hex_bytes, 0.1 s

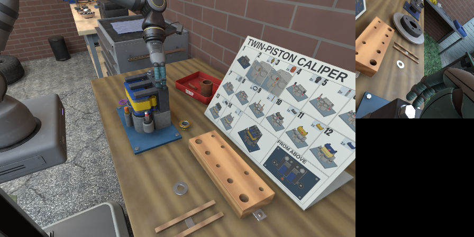R -57 283 541, 0 100 0, 4 0 -100, 29, tips 12 18 105, 20 60 105, 6 60 105. Base. Camera 457, -2 62 79, 100 3 0

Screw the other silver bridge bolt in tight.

800800800800800800AD57FE8258007FF7E38007FF7D6800800800800
